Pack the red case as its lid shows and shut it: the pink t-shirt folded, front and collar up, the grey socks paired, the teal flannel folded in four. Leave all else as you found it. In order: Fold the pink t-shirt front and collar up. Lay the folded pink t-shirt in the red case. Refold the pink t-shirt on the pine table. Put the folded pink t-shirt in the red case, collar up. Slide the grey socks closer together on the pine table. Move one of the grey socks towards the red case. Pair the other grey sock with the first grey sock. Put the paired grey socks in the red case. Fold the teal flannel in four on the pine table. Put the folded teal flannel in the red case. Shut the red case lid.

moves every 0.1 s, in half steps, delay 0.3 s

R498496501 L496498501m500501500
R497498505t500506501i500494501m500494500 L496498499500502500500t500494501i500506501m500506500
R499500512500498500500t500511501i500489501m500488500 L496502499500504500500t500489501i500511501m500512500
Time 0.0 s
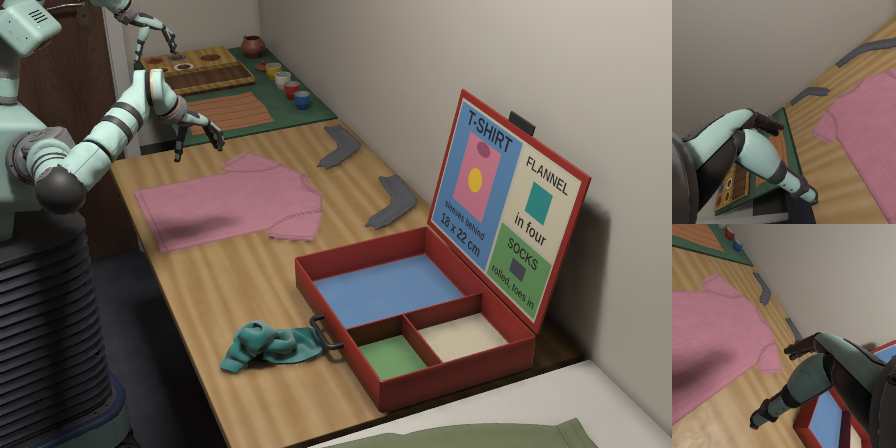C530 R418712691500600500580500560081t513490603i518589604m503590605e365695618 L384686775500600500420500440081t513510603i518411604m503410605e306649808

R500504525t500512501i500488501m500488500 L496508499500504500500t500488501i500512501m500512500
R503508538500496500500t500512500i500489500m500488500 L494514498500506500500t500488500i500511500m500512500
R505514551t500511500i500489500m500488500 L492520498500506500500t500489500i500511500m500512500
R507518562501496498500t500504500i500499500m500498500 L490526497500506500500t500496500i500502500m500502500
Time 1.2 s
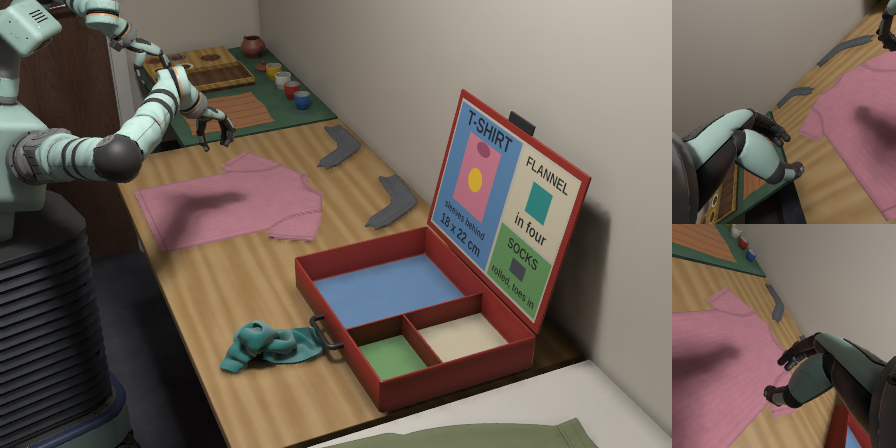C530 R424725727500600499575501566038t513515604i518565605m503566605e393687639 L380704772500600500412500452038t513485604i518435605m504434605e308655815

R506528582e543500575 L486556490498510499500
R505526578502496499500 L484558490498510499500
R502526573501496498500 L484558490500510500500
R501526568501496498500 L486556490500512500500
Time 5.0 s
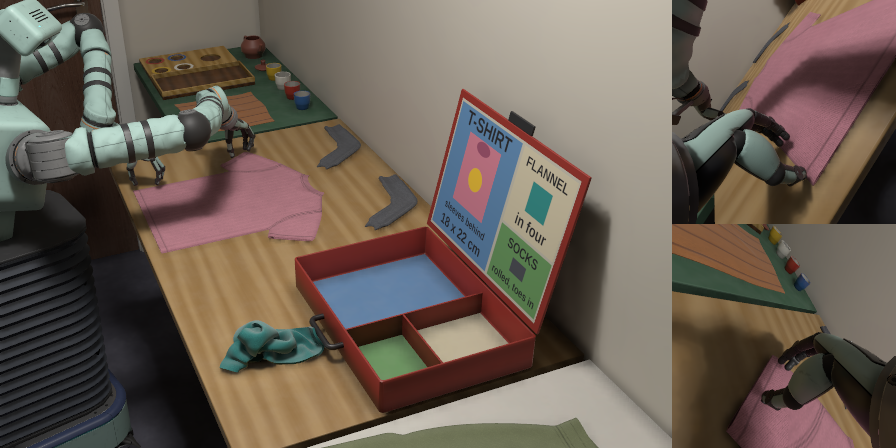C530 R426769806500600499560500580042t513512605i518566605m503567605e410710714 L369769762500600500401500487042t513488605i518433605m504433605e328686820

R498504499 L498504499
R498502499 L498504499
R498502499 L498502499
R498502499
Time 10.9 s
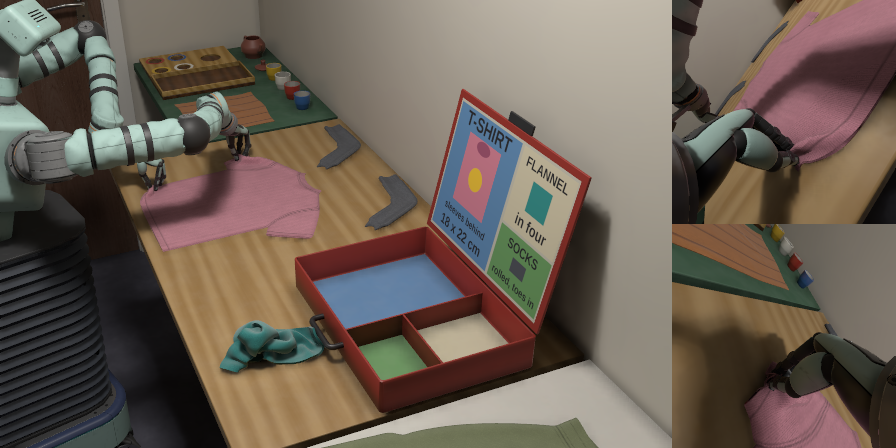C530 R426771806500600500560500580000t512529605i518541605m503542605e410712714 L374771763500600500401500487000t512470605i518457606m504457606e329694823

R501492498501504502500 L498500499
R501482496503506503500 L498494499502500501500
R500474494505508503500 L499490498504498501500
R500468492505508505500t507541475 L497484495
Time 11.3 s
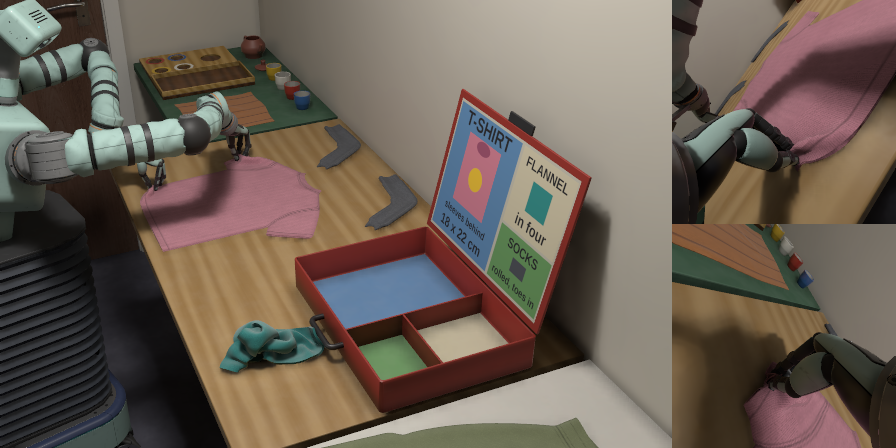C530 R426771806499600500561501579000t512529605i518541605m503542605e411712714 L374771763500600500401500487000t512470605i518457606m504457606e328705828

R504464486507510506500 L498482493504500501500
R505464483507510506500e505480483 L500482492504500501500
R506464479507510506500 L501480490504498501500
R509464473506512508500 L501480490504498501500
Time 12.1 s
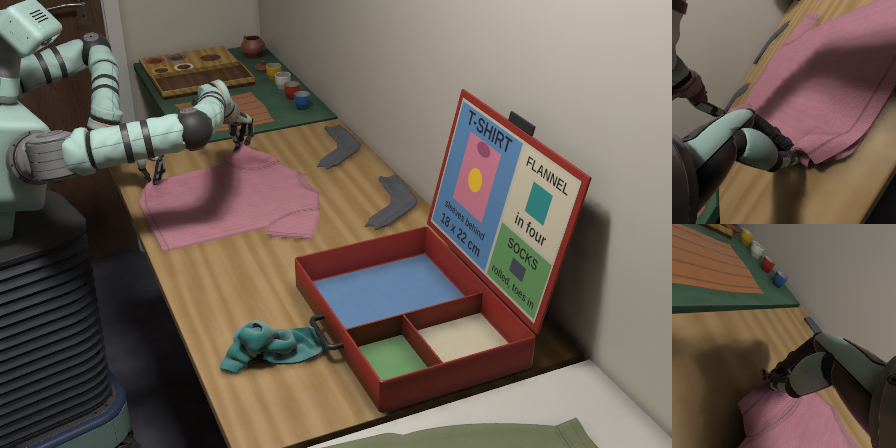C530 R429757799491599511573499569000t512530605i518541605m503542605e413704703 L375765760498600506401499485000t512470605i518457606m504457606e331699822

R520472447508514508500 L506484479506500502500
R521476443508514508500 L504486476504500501500
R521480441508514508500 L504488476504498501500
R524486440508514508500 L507490475506498502500
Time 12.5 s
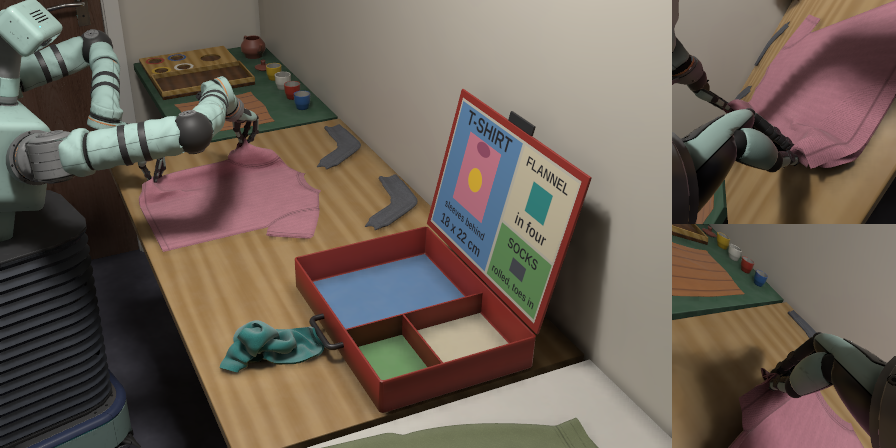C530 R433751788486597519580500561000t512530605i518541605m503542606e415701691 L376762756497600510401499484000t512470605i518457606m504457606e334695816

R524492438508514510500 L507492475506498502500
R522496438508514510500 L504494476504498501500
R521502441508514508500 L504498476504498501500
R520508445508514508500 L504500478504498501500
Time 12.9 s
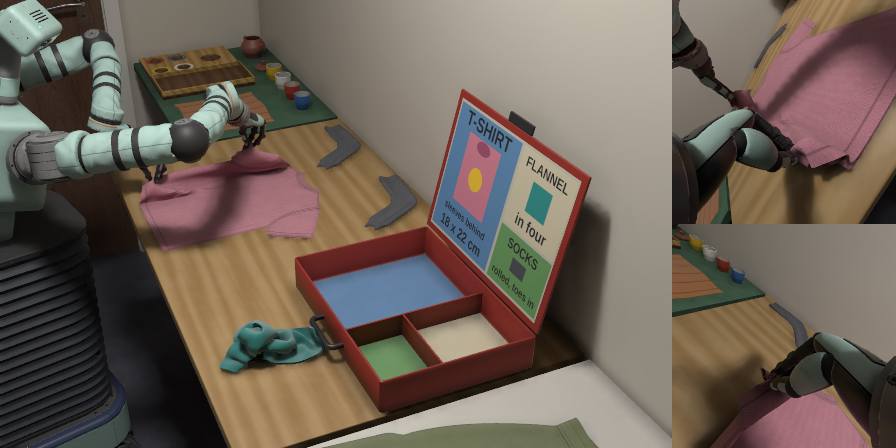C530 R439748775482595527586501551000t511530605i518541605m503542606e414700677 L378760750495599513402498482000t512470605i518458606m504457606e337692809

R518514447508514508500 L503502480504498501500
R517516451506514508500 L503504480504500501500
R515520456506512508500 L503506482504500501500
R514524462508512508500e492504475 L502508484504498501500
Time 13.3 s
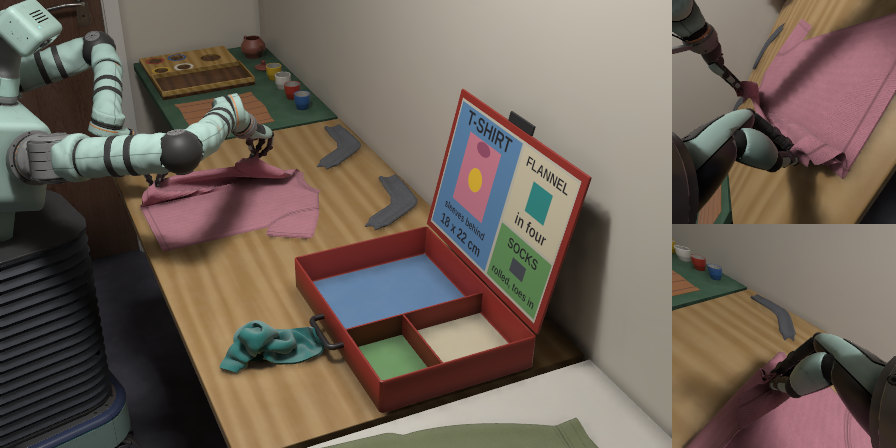C530 R444750763479591536591504542000t511530605i518541605m503542606e412701665 L379760745494598516402497481000t512470605i518458606m504457606e340692802

R510526468509512506500e493506480 L501510488504498501500
R507526473507512506500e497508489 L501510490504498501500
R506526479505512505500 L500510492504498501500
R504526485505510505500 L500510494504498501500
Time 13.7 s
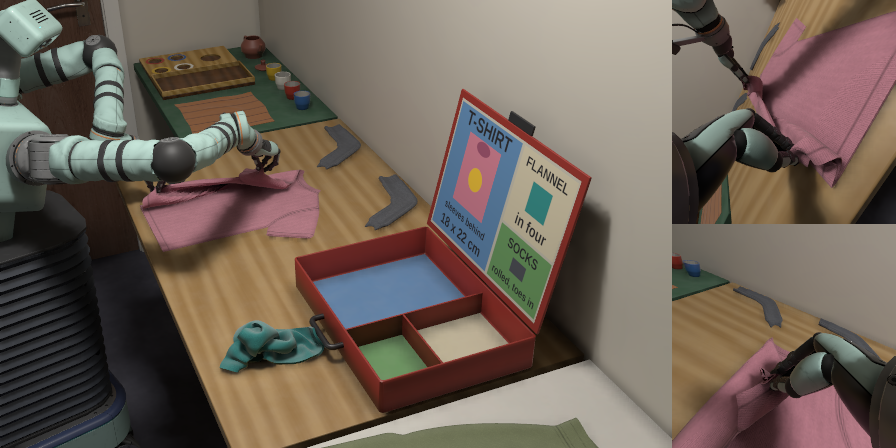C530 R447756754478587543594507534000t511530605i518541605m503542606e409702658 L381763742492598520402496480000t512470605i518458606m504457606e341693796

R501526488507510506500i496474484 L499510496e506520493
R500524492507510506500 L499510498502500501500e505524497
R499522496505508505500 L498508499504500501500e505522497
R497516497503506503500 L496506499e503516495
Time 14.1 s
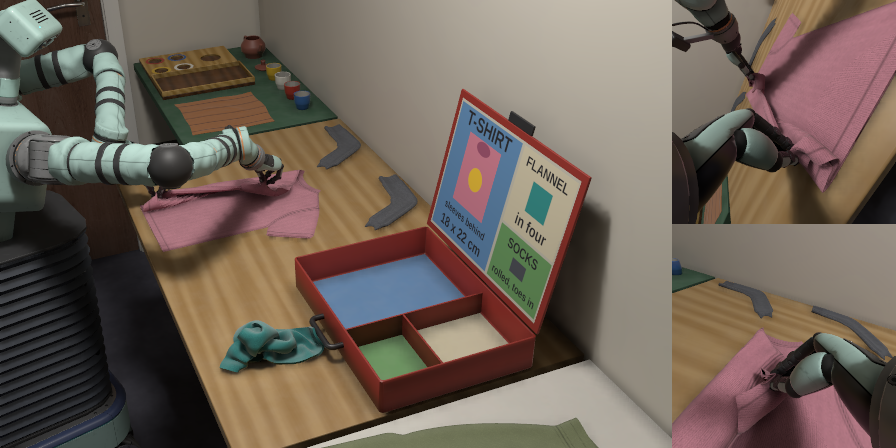C530 R449762750478584549596510526000t511530605i518540605m503542606e409703656 L381765740491597522402496478000t512470605i518458606m504457606e343695793

R496510499 L496504499e502514499
hold
hold
hold
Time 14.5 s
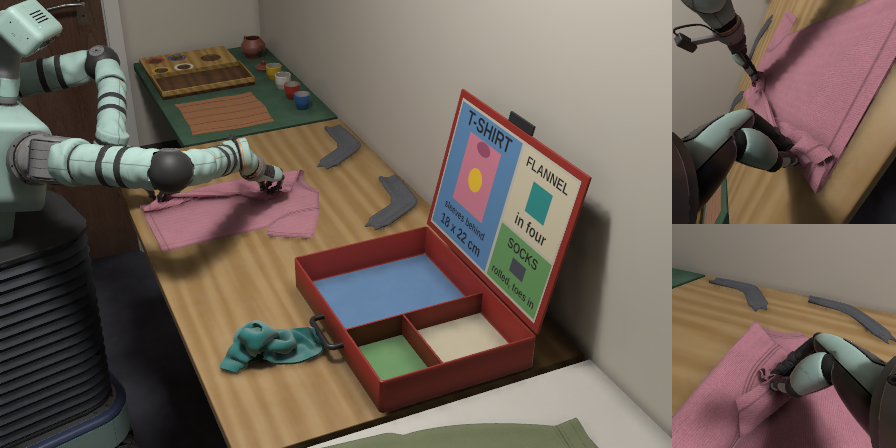C530 R449766750478582553597512522000t511529605i518540605m503542606e409705656 L381767740491597524402496478000t512470605i518458606m504457606e343698793

hold
R498494501
R495488505 L498494501
R494478509 L497490503e499488498
R491464518 L495482505e498484501
R487450526 L494476507e496486507
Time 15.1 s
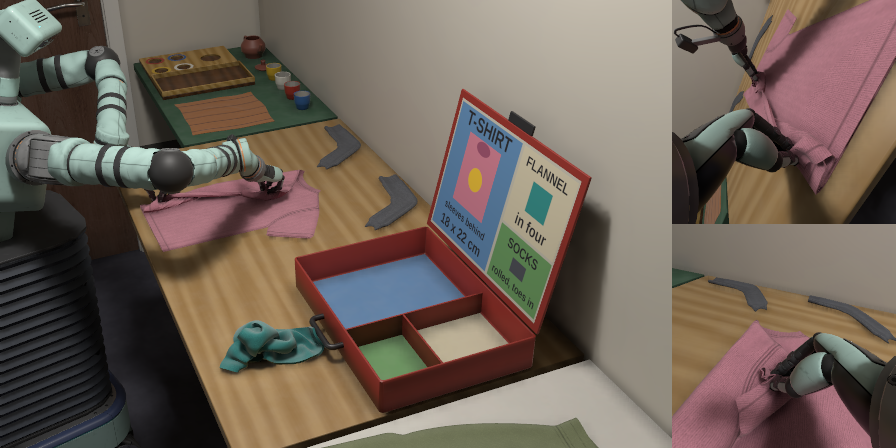C530 R449766750478582552597512522000t511529605i518540605m503542606e409705656 L381767740491597524402496478000t512470605i518458606m504457606e343698793

R483442533 L494474509e494480507
R482436537 L493470511
R480434538 L491470512
R479434542 L493470513
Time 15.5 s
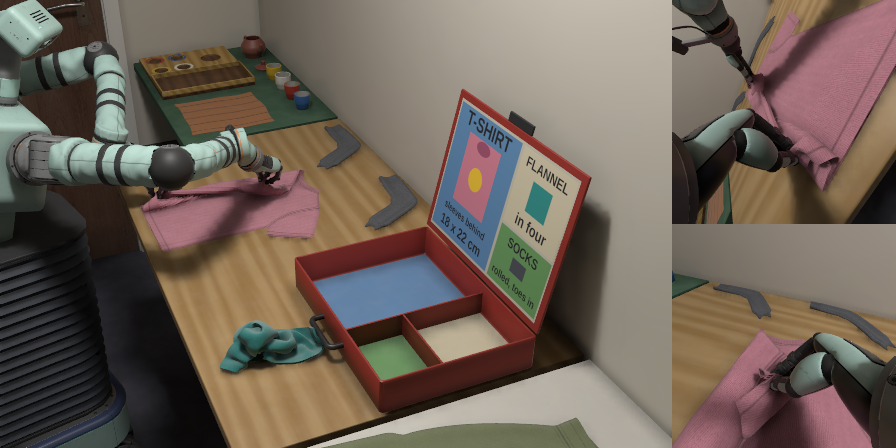C530 R447758754478582552597512522000t511530605i518540605m503542606e409702658 L381764741491597524402496478000t512470605i518458606m504457606e342693794

R480438544 L493474513
R481448543 L492478514
R482460539 L492482514
R483472535 L492486516
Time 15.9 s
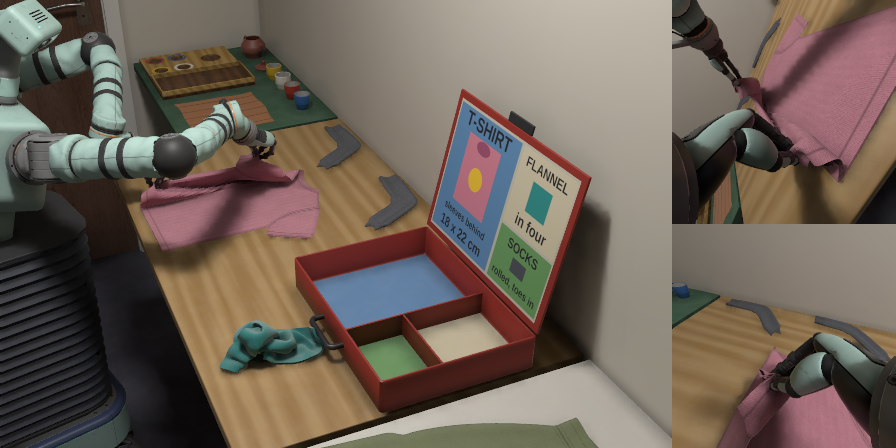C530 R443744763478582552597512522000t511530605i518540605m503542606e411698664 L379758744491597524402496478000t512470605i518458606m504457606e340688797

R483486535 L489494518
R483498535 L488500522
R483506535 L487506526
R481510534 L486510529
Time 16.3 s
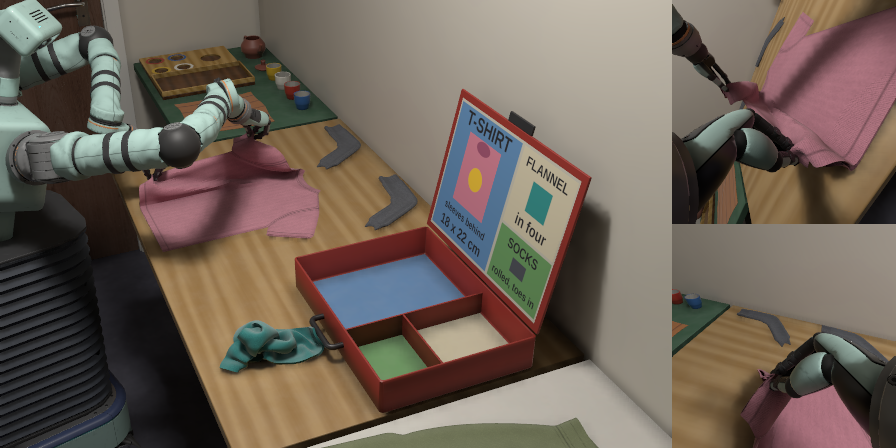C530 R440737772477582552597512522000t511530605i518540605m503542606e412697671 L378755747491597524402496479000t512470605i518458606m504457606e338686800

R483512533 L486512529
R484514529 L487512526
R489516520 L489512520
R491514512 L490510514
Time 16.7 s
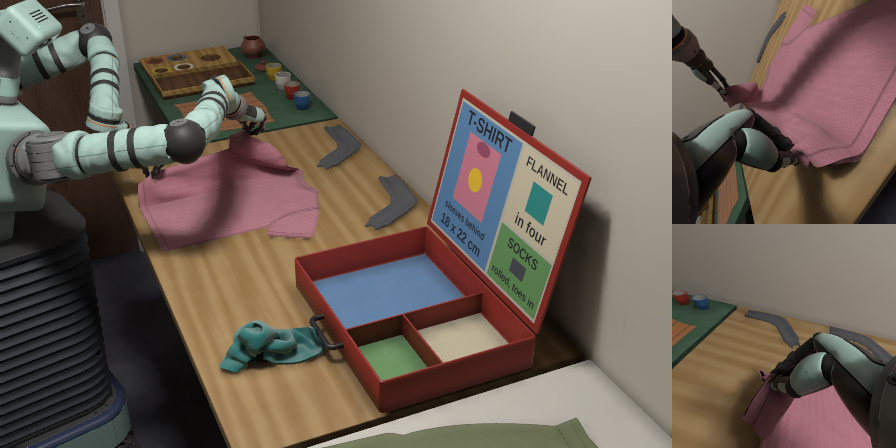C530 R437739780477582552597512522000t511529605i518540605m503542606e414699678 L376757753491597524402496479000t512470605i518458606m504457606e337687806

R495506505 L494506507
R496500501
hold
hold
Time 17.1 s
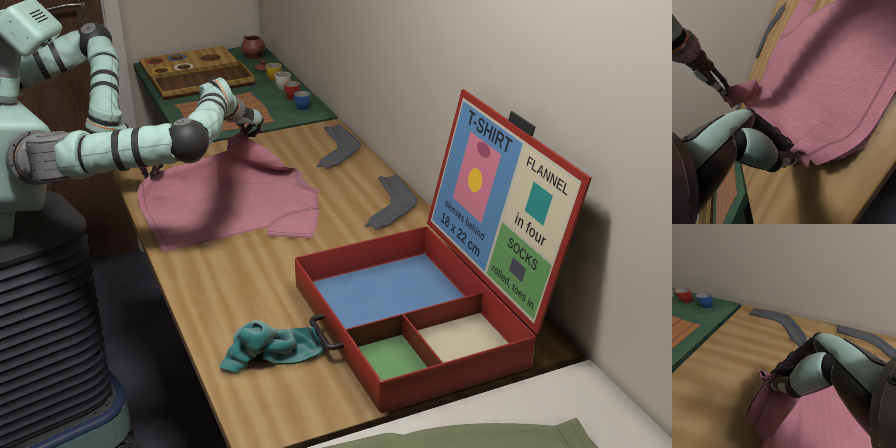C530 R435743784478582552597512522000t511529605i518540605m503542606e414700681 L374760757491597524402496478000t512470605i518458606m504457606e336688808

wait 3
Le501510504
Le504526509
Re500496506 Le503532513
R497500503 Le501526511
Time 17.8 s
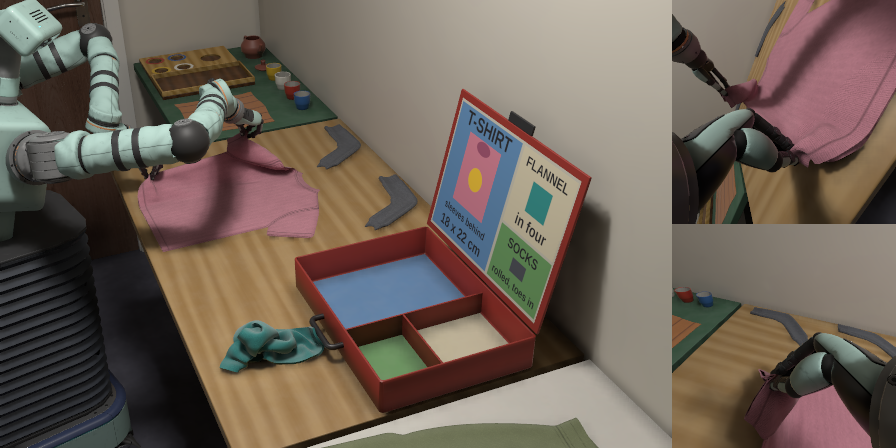C530 R435743784478582553597512522000t511529605i518540605m503542606e414701681 L374761757491597524402496478000t512470605i518458606m504457606e336689809

R494502509 L498500501
R491512512 L496508501
R490518516 L495510503e501498498
R489522518 L497512505
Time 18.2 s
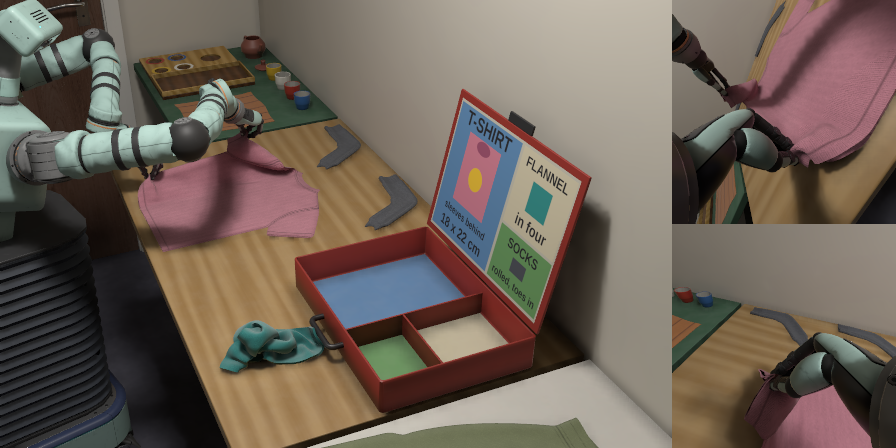C530 R435744784478582553597512522000t511529605i518540605m503542606e414700682 L374761757491597524402496478000t512470605i518458606m504457606e337693810

R492524516 L497510503
R494524509502500501500 L498508501
R497520497509500504500 L499506498502498501500
R502518484513500505500 L500502494504498501500
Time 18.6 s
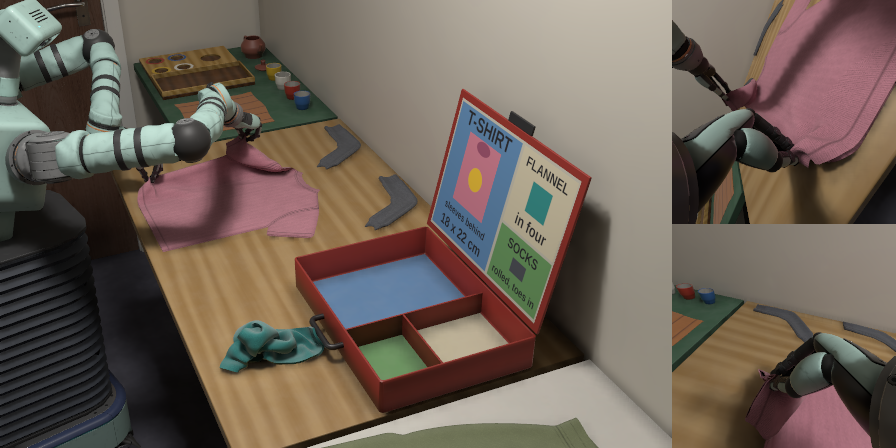C530 R433749788477582552597512522000t511529605i518540605m503542606e415703686 L374764758491597524402496478000t512470605i518458606m504457606e337693810

R509520473515500506500 L501502488504500501500
R511522466515500506500 L504504485
R512522460515500506500 L505502483502500501500
R515522456515500506500 L505502481504500501500
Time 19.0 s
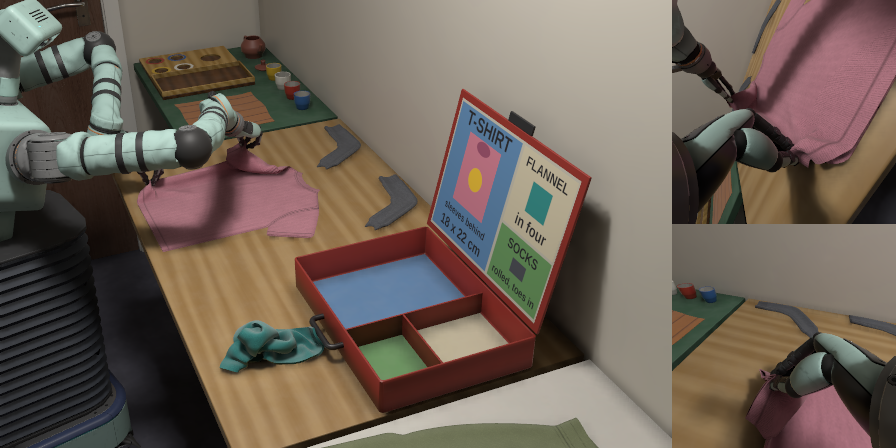C530 R434754786475578558596514523000t511529605i518540605m503542606e415707680 L374765757490596526403496478000t512470605i518458606m504457606e338694807

R518520453515500506500 L505502481
R519520449515502506500 L506502479502500501500
R517520449515502506500 L506500477502500501500
R517518451515500506500 L507500479502500501500
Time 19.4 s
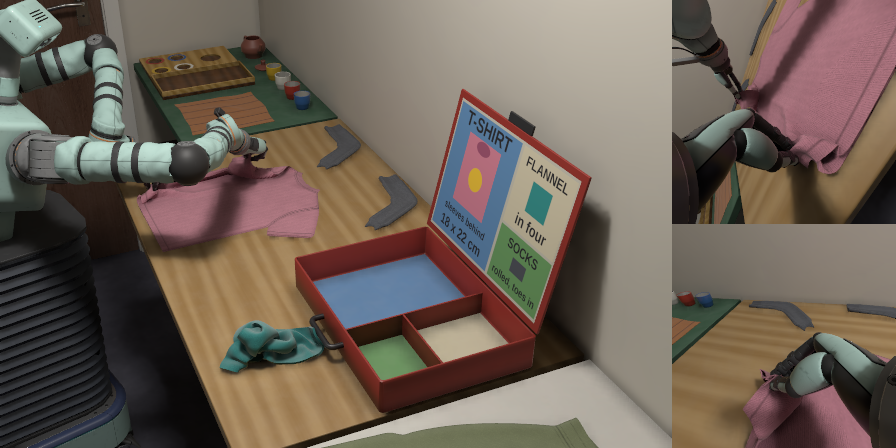C530 R438759777471569566596516525000t511529605i518540605m503542606e414711669 L376767753489595528403495478000t512470605i518458606m504457606e340694802

R516516453513500505500 L507500481502500501500
R515514458511500505500 L505500483502500501500
R511512466511500505500 L504500485502502501500
R509510473511500505500 L503500488502502501500
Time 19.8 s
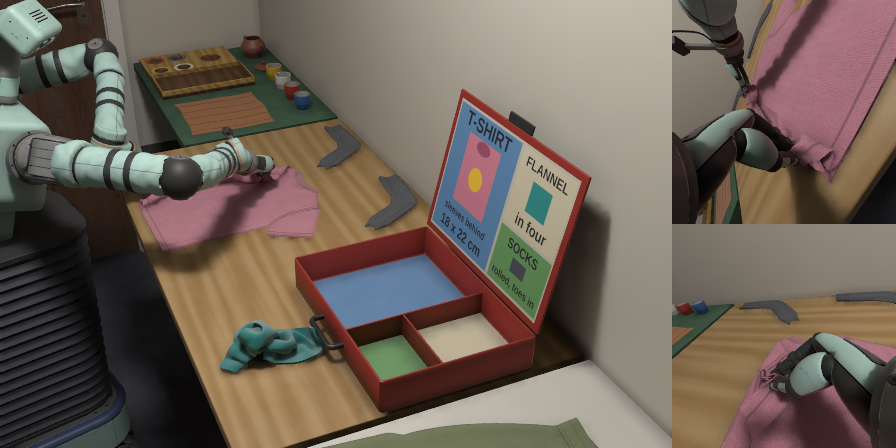C530 R442764766469560574595517526000t511529605i518540605m503542606e411713660 L378767748488595529403495477000t512470605i518458606m504457606e342695796

R505504483509500504500 L500498492502500501500e504514493
R501500490506500502500 L499496496e504518499
R497498495e503492505
Re502494507
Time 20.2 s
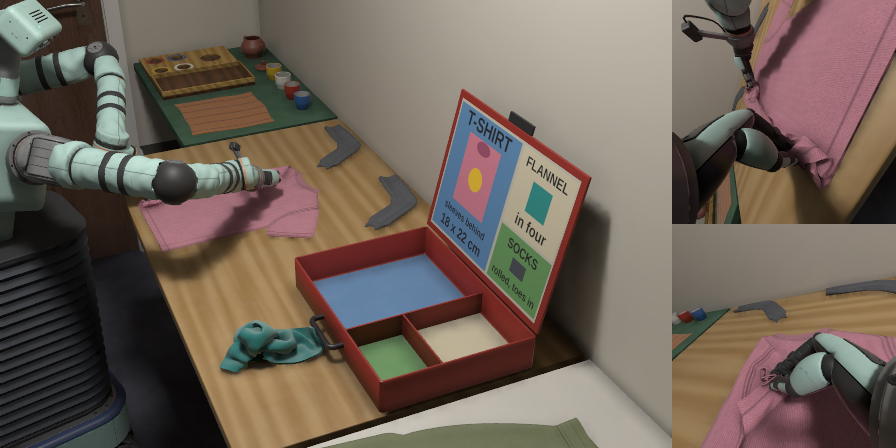C530 R445767759466552578594519528000t511529605i518540605m503542606e409711657 L379768745487594531403494478000t512470605i518458606m504457606e343696793

hold
hold
hold
hold
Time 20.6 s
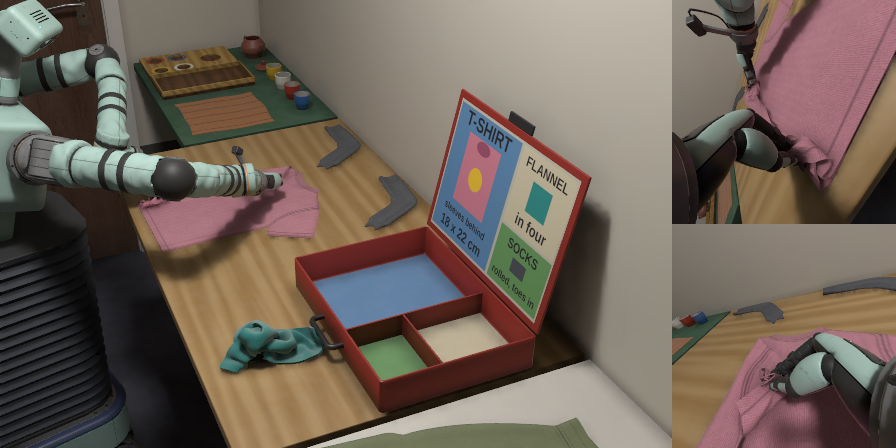C530 R446767758466551579594518528000t511529605i518540605m503542606e409710657 L379768745487594531403494478000t512470605i518458606m504457606e343697793

R493498504
R491498504
hold
hold
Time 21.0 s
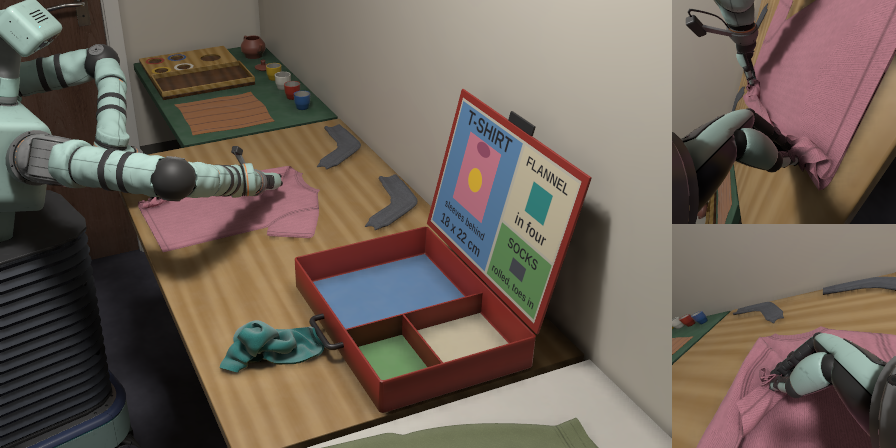C530 R446767759466551579594519528000t511529605i518540605m503542606e409711657 L379768745487594531403494478000t512470605i518458606m504457606e343697793

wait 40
Re498522493
Re496538491
R494498500502500501500e494542490
Re494546492
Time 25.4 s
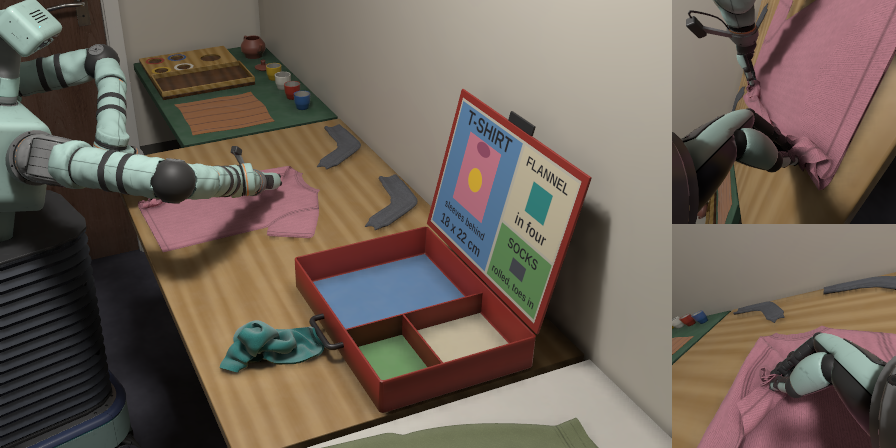C530 R446767759466551579594518528000t511529605i518540605m503542606e409713656 L379768745487594531403494478000t512470605i518458606m504457606e343697793

Re492550492
Re489556493
Rt507541476e487562495
R498496499t506536481i497479488m502489493e490548497 L498498499t505464480i497523487m501512492
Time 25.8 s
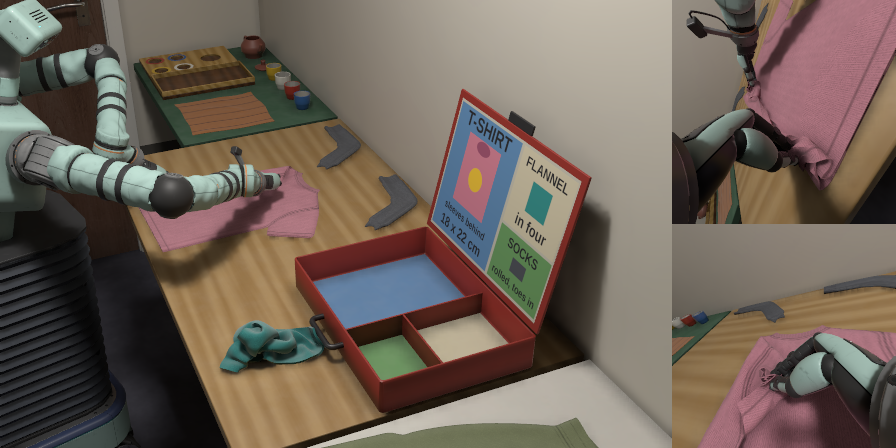C530 R445767759466550579594519529000t511529605i518540605m503542606e407722653 L379768745487594531403494478000t512470605i518458606m504457606e343697793

R499496498t503516494i499497498m501503498e494528500 Lt502484492i499503497m500498497
R500496494t502492500i500518502m500515500e496512499 L497496497t501508499i500485500m500485499
R501496490t502484500i500521501m501516500 L495496495t501516500i500480500m501481500e502512499
R501494488t502481500i500522499m501517500 L497498495t501520500i500479499m501481500e502514499
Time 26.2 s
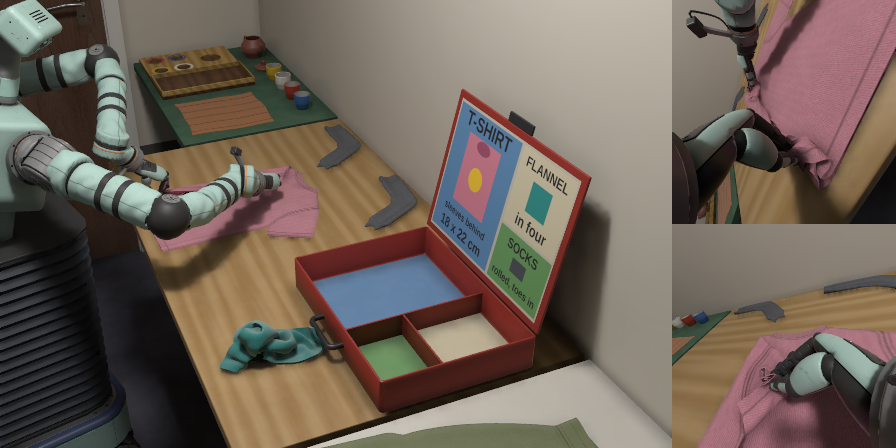C530 R445767759466550580594519528000t511529605i518540605m502542605e405731651 L379768745487594531403494478000t512470605i518457606m503457606e343697793

R501494488t500489500i500511499m501510500 L499498496t500512500i500489499m500491500e502506494
R501494488498500499500t500497499i500504499 L499496498499500498500t500504500i500497500
R501494490495500497500 L499494498493500496500m500501500
R503492490493500496500t500501500 L498492499489500495500t500499500e498500516
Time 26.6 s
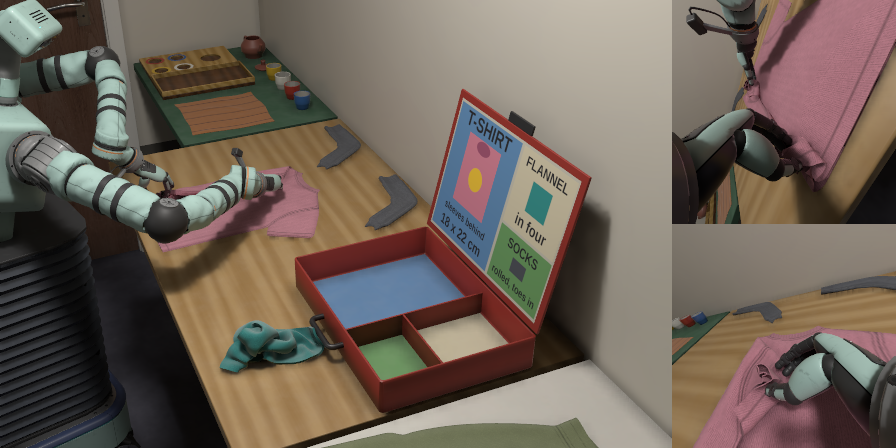C530 R446767756466550580594519528034t513516605i518562605m503561605e404730649 L379768744487594531403494478035t513484604i518437605m504436605e343698792

R503490490492500498500 L498490499489500495500i500501500e496494514
R501488488492500498500 L499488498489500495500e496496515
R502484484493500496500 L499486498489500495500e495496517
R505480481489500493500 L498484499488500497500e495496519
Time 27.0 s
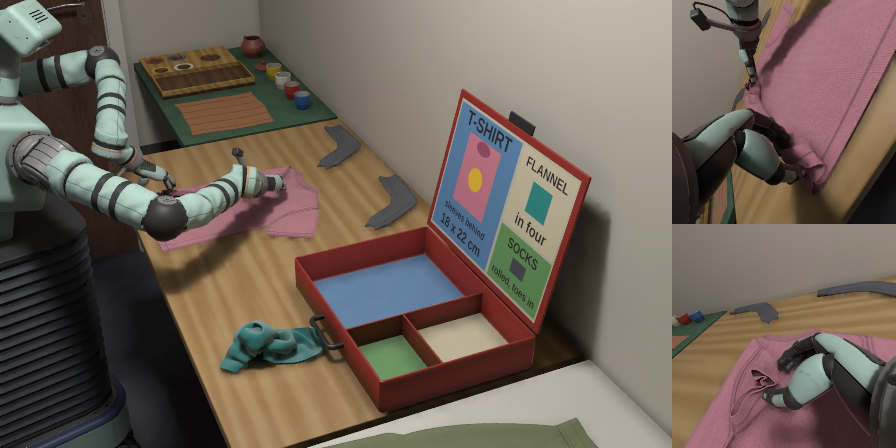C530 R447767754467554578594518528036t513515604i518564605m503564605e404728648 L379768743490596526403496478037t513485604i518436605m504436605e343697795

R508470475480500491500 L502476501488504497500e493488521
R509460465474500489500 L504468501489506495500e490482522
R509450457472500489500 L505460503489504495500e488478524
R513440452470500488500 L507454504489504495500
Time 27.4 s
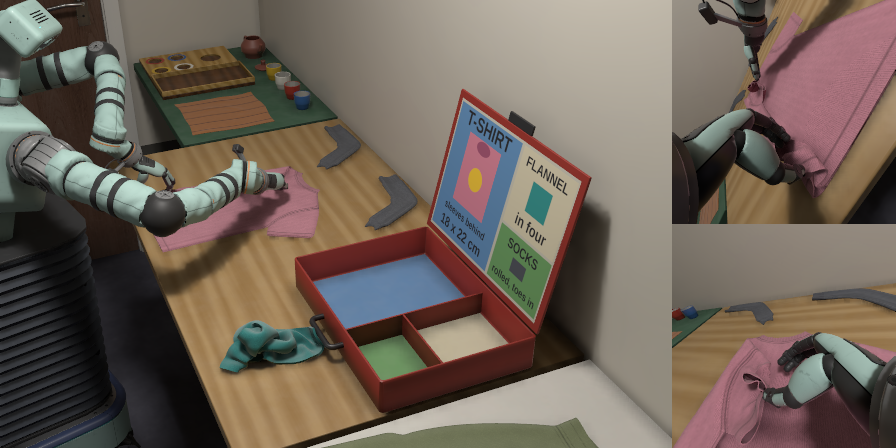C530 R449764749469561573595517526036t513515604i518564605m503564605e404722647 L380765742493598518402497479036t513485604i518436605m504436605e341695799

R513438450470498488500 L509452504488506497500
R513440452472498489500 L509454504488506497500
R512444455474500489500 L509456504489504495500
R509454465478500490500 L507464504491504496500
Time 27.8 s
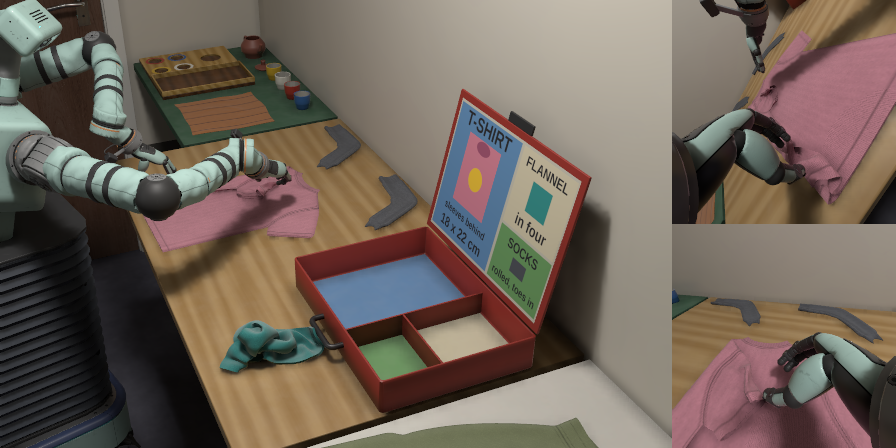C530 R452753739476578558596513523036t513515604i518564605m503564605e402710643 L382756742497600509401498483036t513485604i518436605m504436605e338690804

R504466478481500493500 L503474503493504496500
R501480488487500495500 L501484502494502498500
hold
R498496499498500499500
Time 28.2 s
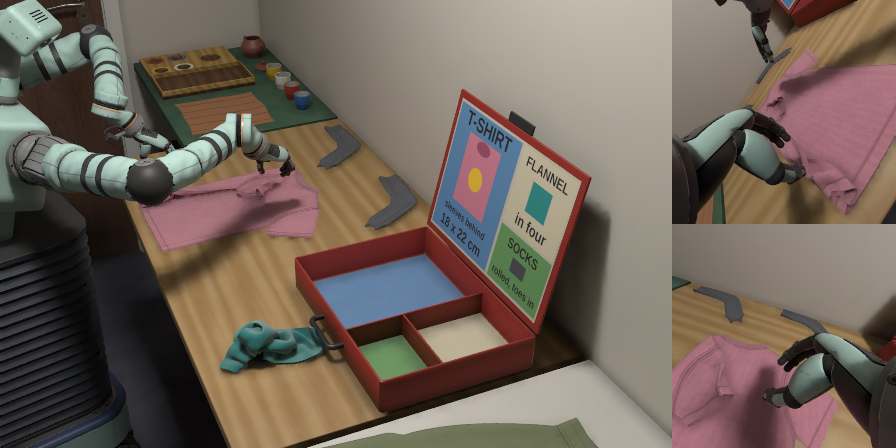C530 R455743730482589543597510521036t513515604i518564605m503564605e401703642 L384748743500600502401500487036t513485604i518436605m504436605e336689809

hold
hold
B499496500
B495487500
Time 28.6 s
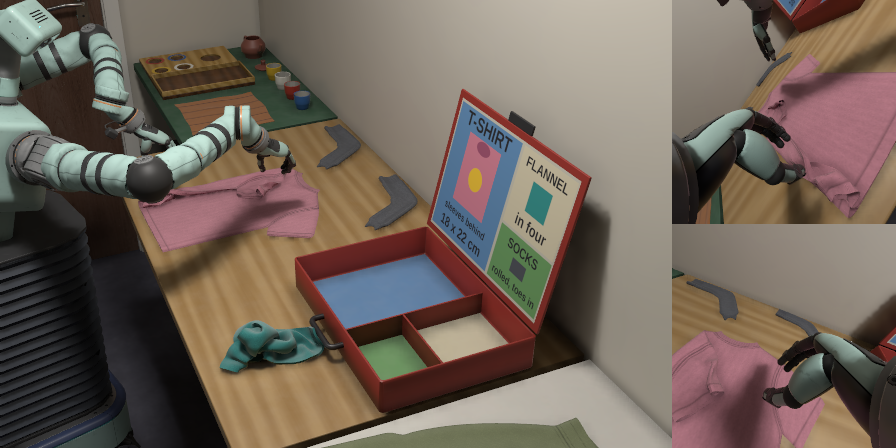C530 R456742728483591539597509520036t513515604i518564605m503564605e401703643 L385747743500600500401500487036t513485604i518436605m504436605e336689810

B489475500
B485463500
B481454500
B478448501
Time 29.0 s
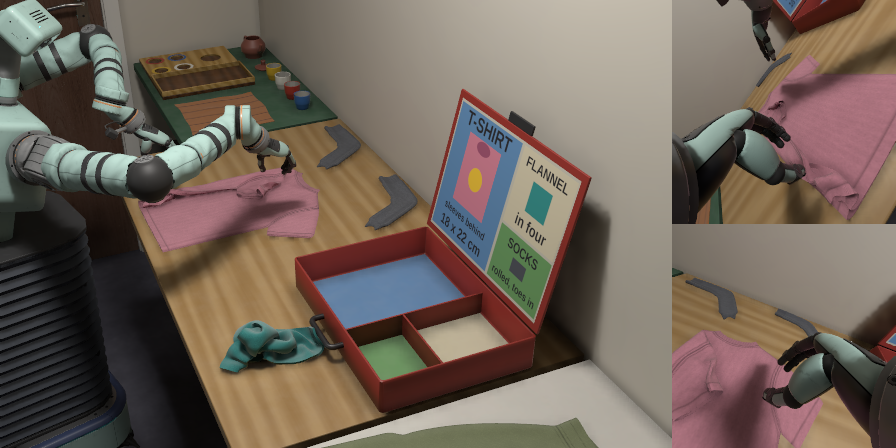C530 R457742726483591538597509520036t513515604i518564605m503564605e402703636 L386747740500600499401500487036t513485604i518436605m504436605e337689803

B478445501
B478445500
B479449500
B481455500
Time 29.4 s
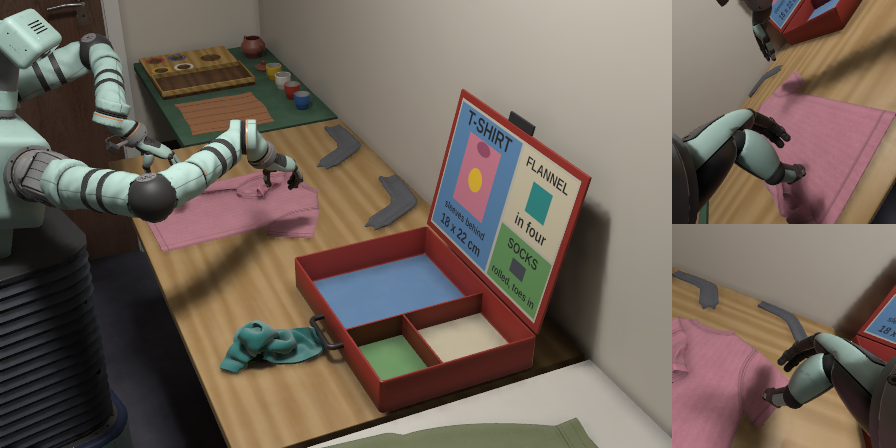C530 R463742702483591539597509520036t513515604i518564605m503564605e409703614 L391747717500600500401500487036t513485604i518436605m504436605e343689780

B485464500
B490475500
B495488500
hold
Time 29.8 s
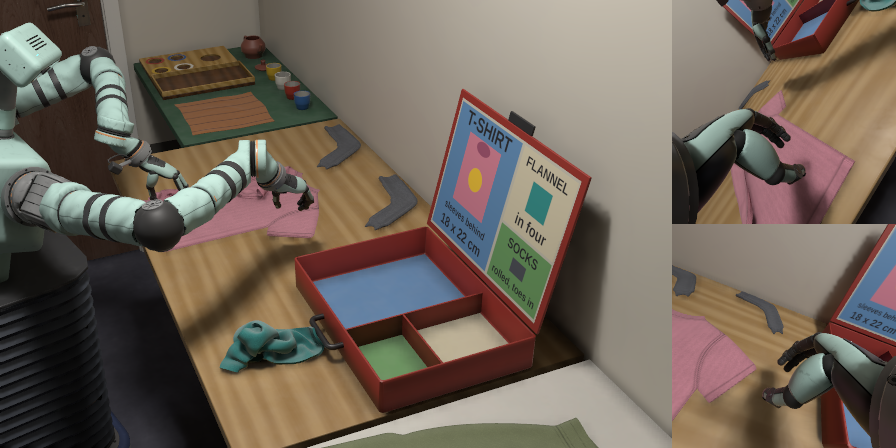C530 R469742680483591539597509521036t513515604i518564605m503564605e414703593 L398747694500600500401500487036t513485604i518436605m504436605e349689760

hold
hold
hold
hold
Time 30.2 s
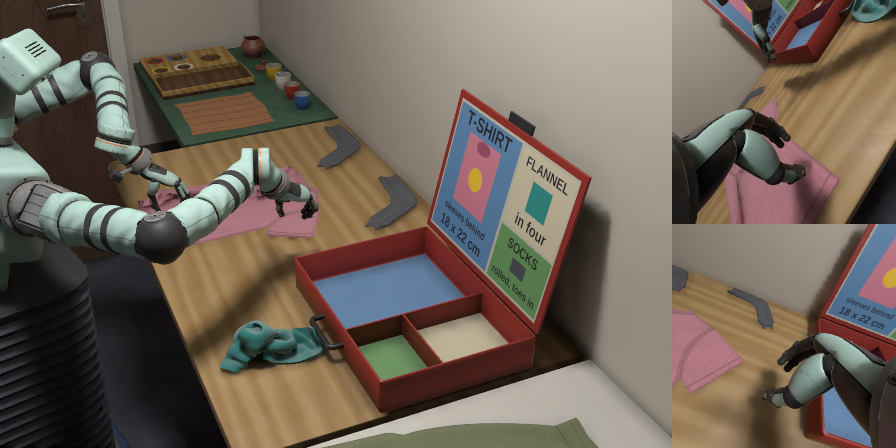C530 R470742676483591538597509521036t513515604i518564605m503564605e415703590 L399747690500600500401500487036t513485604i518436605m504436605e349689757

hold
hold
hold
Rt500498500i500502501m500498500
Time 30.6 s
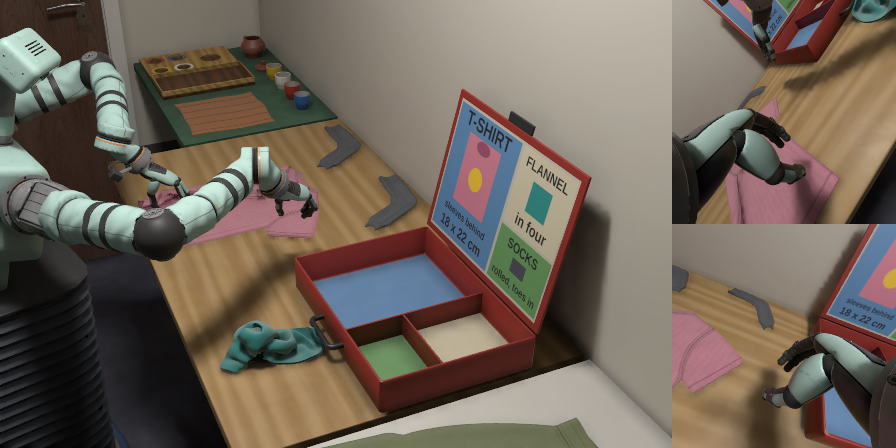C530 R470742675483591539597509520036t513515604i518564605m503564605e415703590 L399747690500600500401500487036t513485604i518436605m504436605e350689756

Rt500492501i499509502m500488493
Rt500483501i497517501m501479480
Rt500478499i496520498m501476467
Rt500482498i496515497m501487469
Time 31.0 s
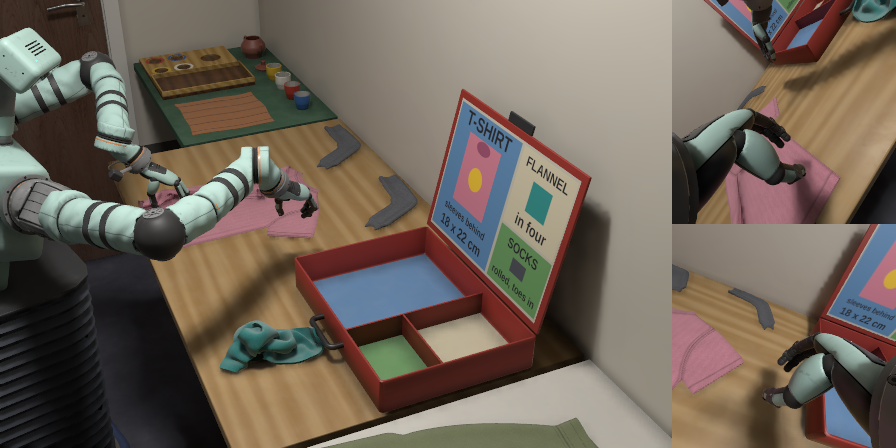C530 R470742676483591539597509521037t513514604i518566606m503562605e415703590 L399747690500600500401500487036t513485604i518436605m504436605e350689756

Ri498508498m500496481
Ri499503499m501499491
Rm500499495
Rt500504501i500499500 Li500501500m500501500
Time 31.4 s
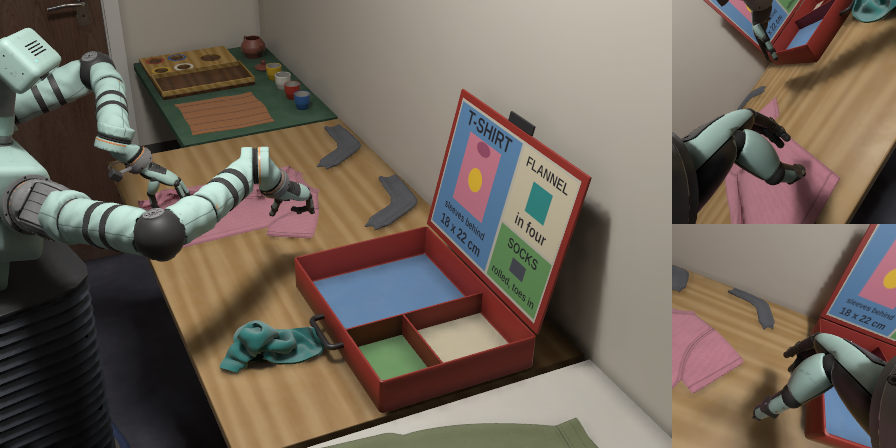C530 R470742676483591539597509521059t513492604i514588604m505537569e415703590 L399747690500600500401500487036t513485604i518436605m504436605e350689757

R497498503502502499500t500511501i500494501 L498498499500498500500t500497500i500502500
R494502507507506498500t500515501i500489501 L498500501500496500500t499500500i500501500
R492508514509508498500t500513500i500485501 L496504501500494500500t500496500i500503500m500501500
R492512523509510498500t500511500i500486500 L496508501500494500500t501487498i500509499m500505499
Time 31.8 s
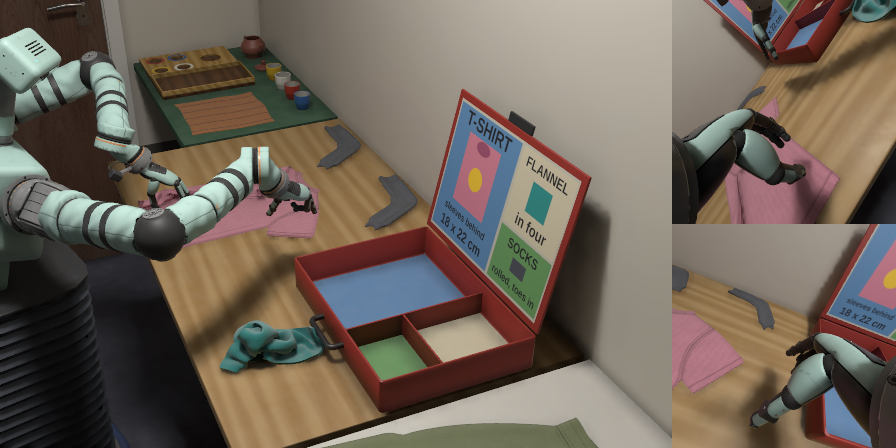C530 R470742676483591539597509520058t513492604i513588604m505537563e415703590 L399747690500600500401500487036t513485604i518437605m504437605e350689756

R492516529511510497500t500512500i500487500 L498512501500494500500t500499500i500501500m500501500
R491520535513512497500t500507500i500493500 L497516503501492498500i500498500
R492524539513512497500t500504500i500495500 L495518503501490498500
R491528541514512495500t500502500i500497500 L495520503500490500500i500498500
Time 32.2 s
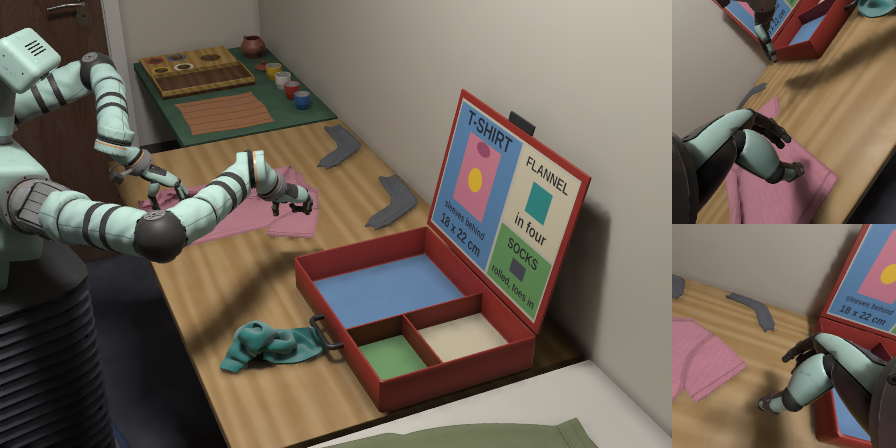C530 R469745680488588546599506514033t513508605i513570605m505537562e416706590 L399749690500600500402500482024t513477604i518443605m504440605e350690755

R490528539514514495500t500499500i500499500 L495522503500490500500
R490526539514514495500t501511498i501488498m500500499 L495522505500490500500t500501500
R490524537514512495500t500501500i499499500m501500500 L495524505500490500500
R491524533514512495500 L497524503500490500500
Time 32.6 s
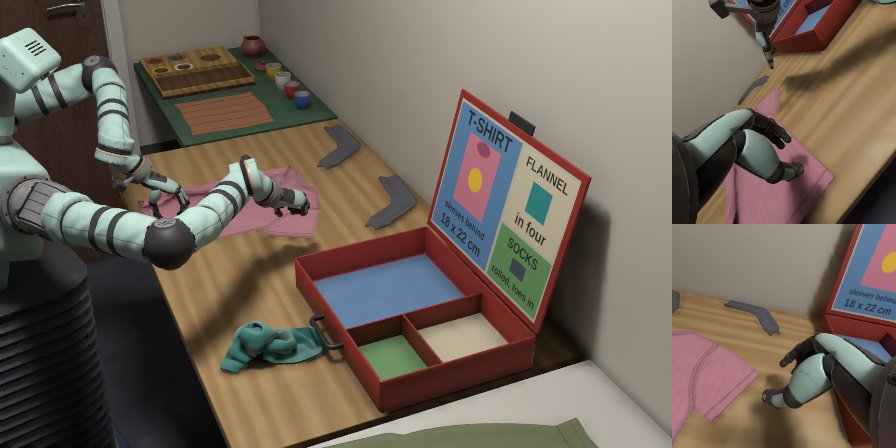C530 R468751689494583555600503506023t513514605i513564605m505537562e419713594 L398754691500600500403500475031t513482604i518439605m504439605e352692754

R492524529511512497500t499497501m500500501 L497522503500490500500
R495524526509510498500 L495522503500492500500
R495524526506510500500 L495520503501492498500e504504491
R493524525506510500500 L497518503501490498500e503496488
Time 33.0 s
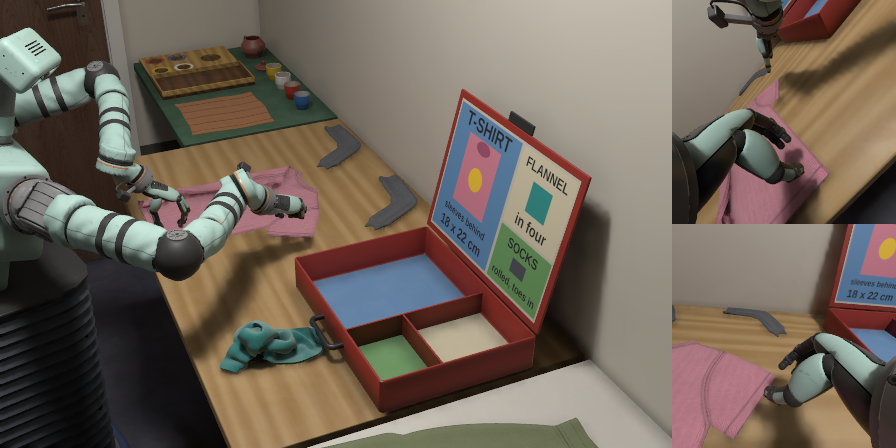C530 R467757697502577563600500496020t513517605i513562605m506537562e421722599 L398760692500600500405500468031t513483604i518439605m504439605e353695752

R494524523507508498500 L497514503500492500500e503498488
R495522519507508498500 L495510503500494500500e502498492
R496518515506508500500 L496508501500494500500e504502493
R497510512504506499500 L498504501500494500500e503496490
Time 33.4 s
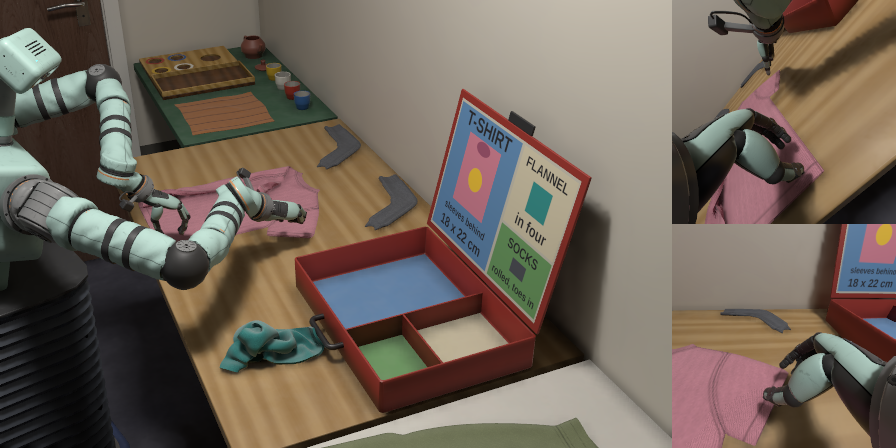C530 R467763703507574567599500489021t512516605i512563605m505537563e422730604 L398765693500600500408500461032t512483604i518439605m504439605e354694750

R497504505502504499500 L498500501500496500500
hold
hold
hold
